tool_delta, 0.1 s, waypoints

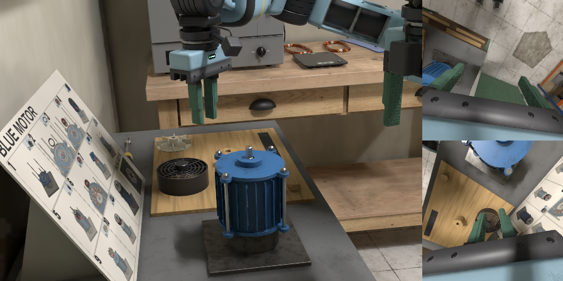R -28 281 848, -1 100 0, -63 0 -78, 26. L 248 228 579, 0 100 0, 29 0 -96, 110. Base. Camera 479, -2 36 93, 100 6 0

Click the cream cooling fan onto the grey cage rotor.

R458469509500500486500 L500501500 B500500500
